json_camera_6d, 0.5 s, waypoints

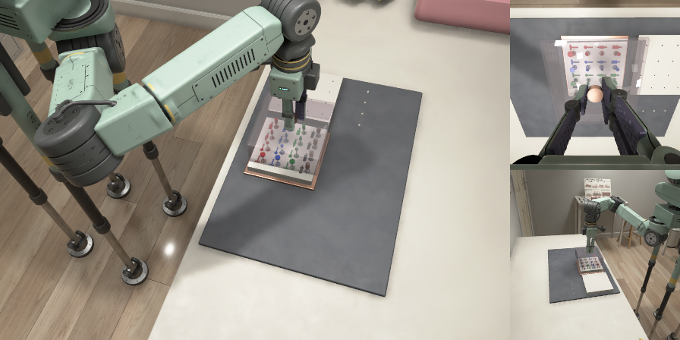R 70 -102 918, 7 55 83, 32 -80 51, 20. Base. Camera 1628, -6 -55 -83
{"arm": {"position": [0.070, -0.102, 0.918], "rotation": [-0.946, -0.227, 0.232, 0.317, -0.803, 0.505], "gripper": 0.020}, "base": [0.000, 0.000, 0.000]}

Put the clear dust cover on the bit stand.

{"arm": {"position": [0.065, -0.091, 0.938], "rotation": [-0.946, -0.233, 0.224, 0.317, -0.805, 0.501], "gripper": 0.000}, "base": [0.000, 0.000, 0.000]}
